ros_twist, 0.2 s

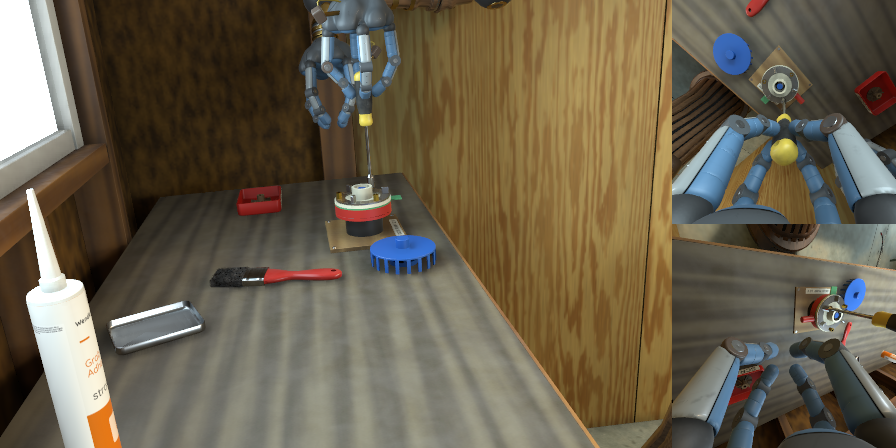R 632 -531 1145, 5 42 -90, 77 57 31, 30, tips 0 -25 179, 24 0 179, 0 25 179, -25 0 179. L 600 -352 1224, -1 0 -100, 100 -9 -1, 26, tips 0 23 177, 21 0 177, 0 -23 178, -22 0 177. Base. Camera 863 868 1383, -14 -94 -32, -98 18 -9

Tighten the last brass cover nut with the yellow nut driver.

right_twist: {linear: {x: 0.000, y: 0.000, z: 0.000}, angular: {x: 0.00, y: 0.00, z: 0.00}}
right_gripper: {position: 0.030}
right_thumb: {thumb_x: 0.000, thumb_y: 0.000, thumb_z: 0.000}
right_index: {index_x: 0.000, index_y: 0.000, index_z: 0.000}
right_middle: {middle_x: 0.000, middle_y: 0.000, middle_z: 0.000}
right_ring: {ring_x: 0.000, ring_y: 0.000, ring_z: 0.000}
left_twist: {linear: {x: 0.001, y: -0.001, z: 0.001}, angular: {x: 0.00, y: 0.00, z: -1.81}}
left_gripper: {position: 0.012}
left_thumb: {thumb_x: 0.000, thumb_y: 0.000, thumb_z: 0.000}
left_index: {index_x: 0.000, index_y: 0.000, index_z: 0.000}
left_middle: {middle_x: 0.000, middle_y: 0.000, middle_z: 0.000}
left_ring: {ring_x: 0.000, ring_y: 0.000, ring_z: 0.000}
cmd_vel: {linear: {x: 0.000, y: 0.000}, angular: {z: 0.00}}
